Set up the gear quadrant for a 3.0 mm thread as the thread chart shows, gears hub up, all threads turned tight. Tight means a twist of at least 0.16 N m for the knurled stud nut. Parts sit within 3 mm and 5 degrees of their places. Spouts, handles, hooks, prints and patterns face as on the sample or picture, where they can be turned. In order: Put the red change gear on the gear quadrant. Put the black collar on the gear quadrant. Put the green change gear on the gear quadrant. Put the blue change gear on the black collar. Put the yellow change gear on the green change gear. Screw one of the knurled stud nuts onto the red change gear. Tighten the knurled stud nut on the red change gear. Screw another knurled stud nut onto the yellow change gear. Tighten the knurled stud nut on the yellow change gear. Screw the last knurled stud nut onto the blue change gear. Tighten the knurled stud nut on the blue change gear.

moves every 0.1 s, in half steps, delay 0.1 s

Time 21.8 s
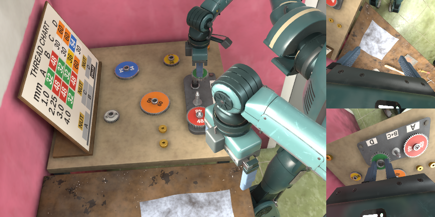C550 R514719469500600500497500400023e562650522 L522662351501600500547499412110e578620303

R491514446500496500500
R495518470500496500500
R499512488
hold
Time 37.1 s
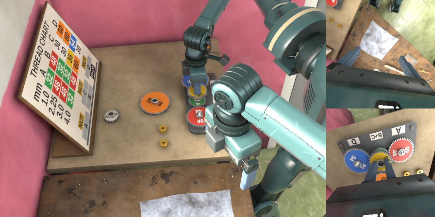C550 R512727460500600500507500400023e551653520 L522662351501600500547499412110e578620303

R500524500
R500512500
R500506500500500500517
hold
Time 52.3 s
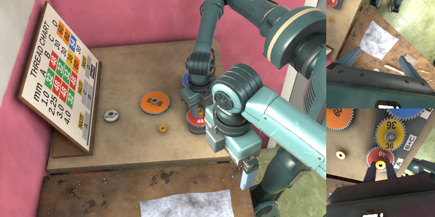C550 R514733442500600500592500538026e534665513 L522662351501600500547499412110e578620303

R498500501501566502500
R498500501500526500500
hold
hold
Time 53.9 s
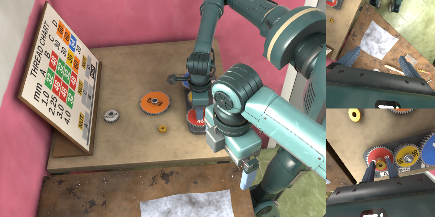C550 R513733442500600500480500598032e534665513 L522662351501600500547499412110e578620303

R500500500500390500500
R500500500500392500500
R500500500500392500500
R500500500500392500500
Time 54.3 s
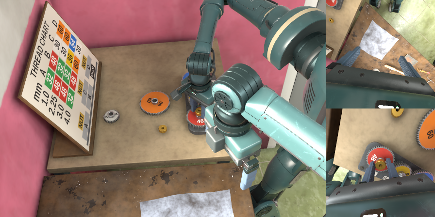C550 R513733442500600500416500554032e535665513 L522662351501600500547499412110e578620303

R500500500500390500500
R500500500500388500500
R500500500500390500500
R500500500500390500500
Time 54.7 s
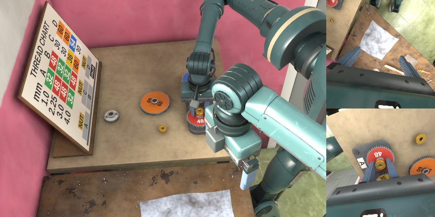C550 R513733442500600500402500479032e535665513 L522662351501600500547499412110e578620303

R500500500502390499500
R500500500502390499500
R500502500500390500500
R500500500499392498500
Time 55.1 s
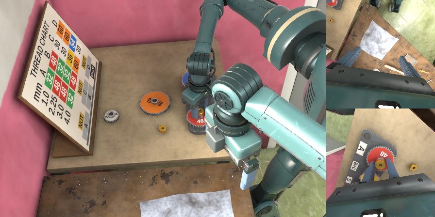C550 R513733442500600500447500416032e534665513 L522662351501600500547499412110e578620303

R501500502500400500500
R500500500500418500485
R500500500500472500500
R500500500500528500500
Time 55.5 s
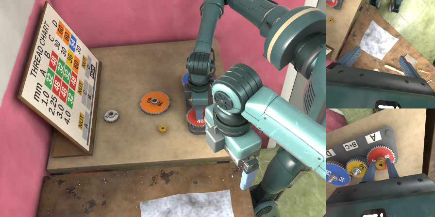C550 R514734442500600500507500400026e534665513 L522662351501600500547499412110e578620303

R500500500500572500500
R500500500500596500500
R500500500500606500500
R500500500500608500500
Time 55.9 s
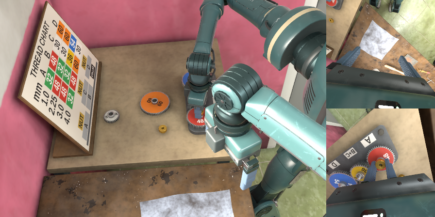C550 R514734442500600500455500411025e534665513 L522662351501600500547499412110e578620303

R500500500500606500500
R500500500500608500500
R499500498500608500500
R499500498500608500500
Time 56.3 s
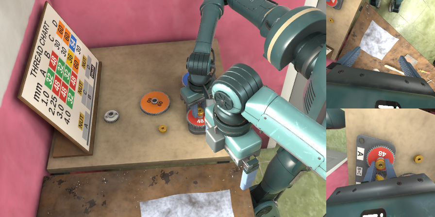C550 R514734442500600500406500467025e535665513 L522662351501600500547499412110e578620303

R499500498500608500500
R499500498500606500500
R499500498500606500500
R498500499501608502500
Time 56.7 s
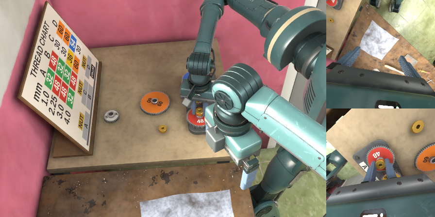C550 R514734442500600500409500542025e535665513 L522662351501600500547499412110e578620303

R498500499501610502500
R498500499500608500500
R498500499501608502500
R498500499501608502500
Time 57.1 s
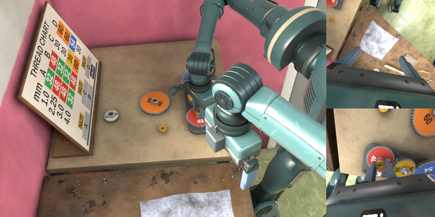C550 R514734442500600500456500590025e535665513 L522662351501600500547499412110e578620303

R498500499501608502500
R498500501500608500500
R498500501500608500500
R498500501501608502500
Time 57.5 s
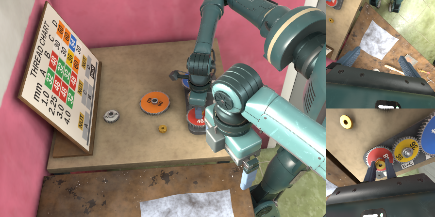C550 R514734442500600500540500592025e535665513 L522662351501600500547499412110e578620303

R498500501501606502500
R498500501500608500500
R498500501500608500500
R498500501501602502500
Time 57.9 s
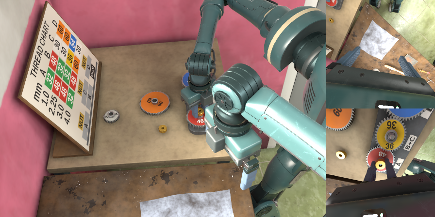C550 R514734442500600500593500538025e534665513 L522662351501600500547499412110e578620303

R498500501500566500500
R498500501500526500500
hold
hold
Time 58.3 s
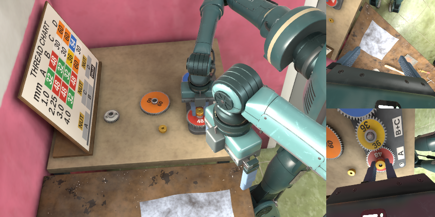C550 R514734442500600500600500500025e534665513 L522662351501600500547499412110e578620303

R498500501500478500510
R498500501500452500507
R498500501500422500500
R498500501500400500500
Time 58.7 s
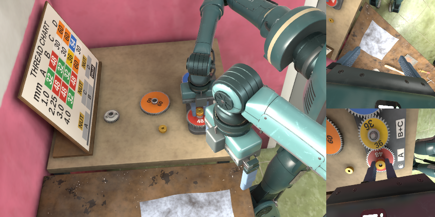C550 R514734442500600500598500522025e534665513 L522662351501600500547499412110e578620303

R500500500500390500500
R502500499500390500500
R502500499500390500500
R500500500500390500500
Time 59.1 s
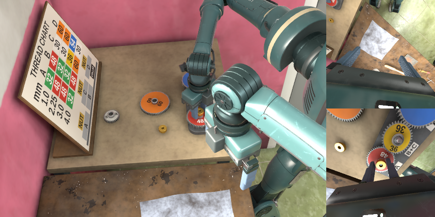C550 R513734442500600500555500584032e534665513 L522662351501600500547499412110e578620303

R500500500500390500500
R500500500500390500500
R500500500500390500500
R500500500500390500500
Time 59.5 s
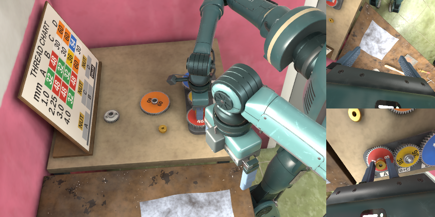C550 R513734442500600500489500599032e534665513 L522662351501600500547499412110e578620303

R500500500500392500500
R500500500500390500500
R500500500500390500500
R500500500500390500500
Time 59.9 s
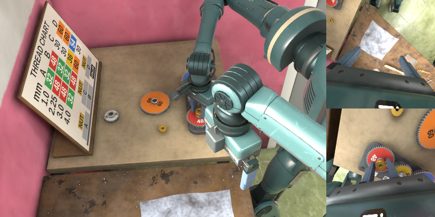C550 R513734442500600500422500562032e534665513 L522662351501600500547499412110e578620303

R500500500500390500500
R500500500500390500500
R500500500500390500500
R500500500499390498500
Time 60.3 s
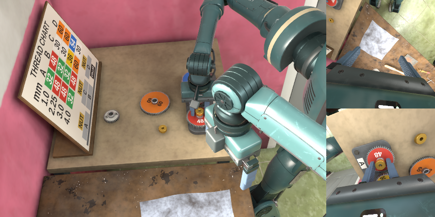C550 R513734442500600500402500479032e535665513 L522662351501600500547499412110e578620303

R500500500502390499500
R500500500500392500500
R500500500500390500500
R501500502500392500500
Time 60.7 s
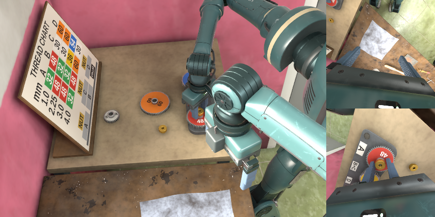C550 R513734442500600500446500416032e534665513 L522662351501600500547499412110e578620303

R500500500500400500500
R500500500500418500485
R500500500500472500500
R500500500500526500500
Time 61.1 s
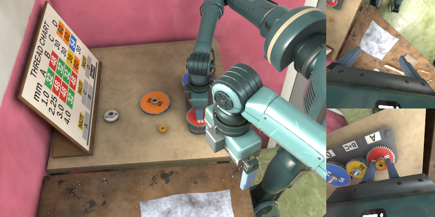C550 R513734442500600500503500400031e535665513 L522662351501600500547499412110e578620303

R500500500500572500500
R500500500500596500500
R500500500500606500500
R500500500500610500500
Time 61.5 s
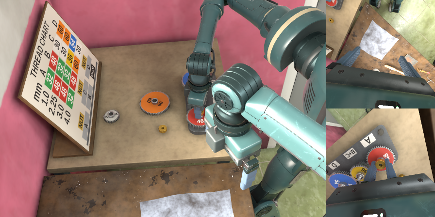C550 R513734442500600500455500411025e535665513 L522662351501600500547499412110e578620303

R500500500500610500500
R500502500500610500500
R499502498500608500500
R499502498500608500500
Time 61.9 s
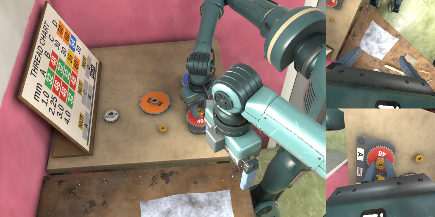C550 R514734442500600500405500469025e535665513 L522662351501600500547499412110e578620303

R499502498500610500500
R499502498500610500500
R499502498500610500500
R498502499500610500500
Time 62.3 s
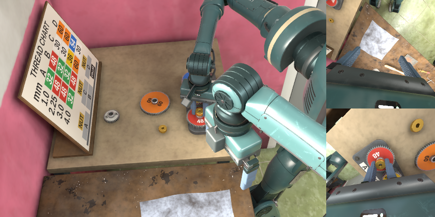C550 R514734442500600500411500545025e535665513 L522662351501600500547499412110e578620303

R498502499500610500500
R498502499501610502500
R498502499501610502500
R498502499500608500500
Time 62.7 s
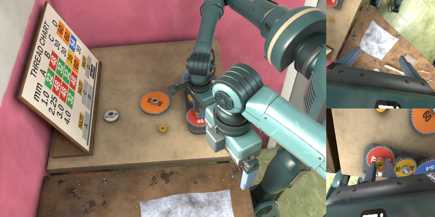C550 R514734442500600500469500595025e535666513 L522662351501600500547499412110e578620303

R498502499501610502500
R498502501501608502500
R498502501500592500500
R498502501500572500500
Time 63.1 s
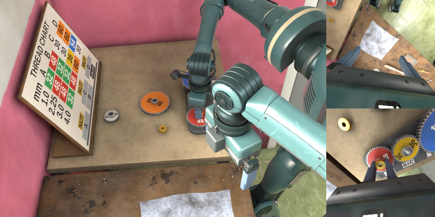C550 R514734442500600500543500590025e535666513 L522662351501600500547499412110e578620303

R498502501501564502500
R498500501501562502500
R498500501500560500500
R498500501500560500500
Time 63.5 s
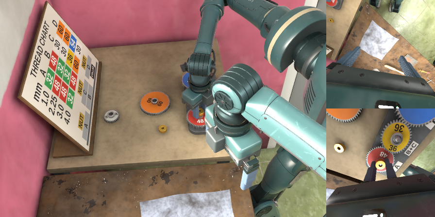C550 R514734442500600500579500561025e534666513 L522662351501600500547499412110e578620303

R498500501500562500500
R498500501500560500500
R498500501501546502500
R498500501501532502500
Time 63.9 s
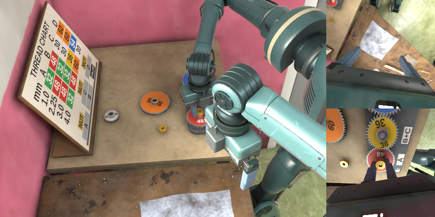C550 R514734442500600500596500529025e534666513 L522662351501600500547499412110e578620303

R500500500500486500500
hold
hold
hold
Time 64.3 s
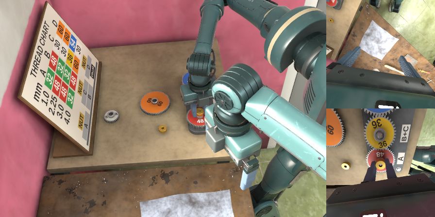C550 R514734442500600500596500527025e535666513 L522662351501600500547499412110e578620303

hold
R500500500500498500515
hold
hold
hold
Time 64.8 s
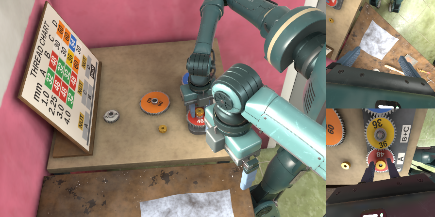C550 R514734442500600500596500528040e534666513 L522662351501600500547499412110e578620303

hold
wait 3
R500498500500488500500
R500492500500466500500
R496484499499436498500
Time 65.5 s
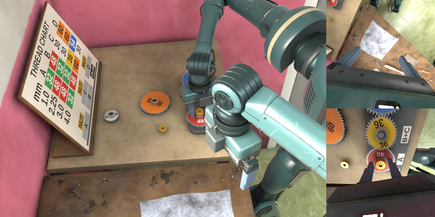C550 R514734442500600500594500534040e534666513 L522662351501600500547499412110e578620303

R493478498499408498500
R482474495500390500500
R471474492500384500500
R457480488500384500500
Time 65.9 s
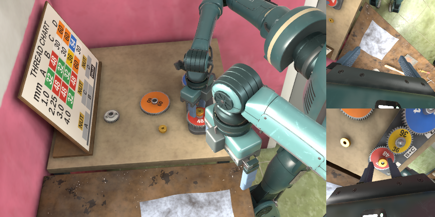C550 R510728441500600500544500590040e533668512 L522662351501600500547499412110e578620303

R446492487500382500500
R439502484500382500500
R439510483500384500500
R439514483500384500500
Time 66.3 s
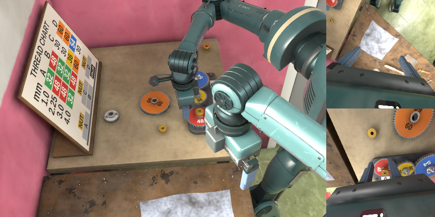C550 R498728438500600500463500593040e528679506 L522662351501600500547499412110e578620303

R441518484500382500500
R445520485500384500500
R452524487500382500500
R461524488500382500500
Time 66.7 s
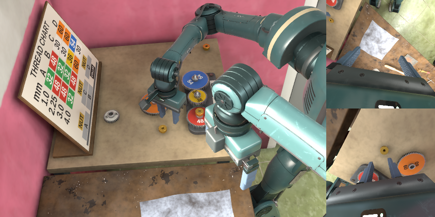C550 R486732435500600501406500534040e523686499 L522662351501600500547499412110e578620303

R473524493498384501500
R482522495498396501500
R491518498500418500500
R498510499500448500500
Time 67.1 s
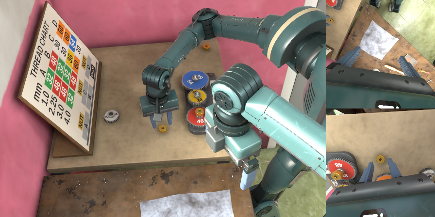C550 R482737434500600500407500464040e521687497 L522662351501600500547499412110e578620303

R500504500500476500500
hold
hold
R501516502
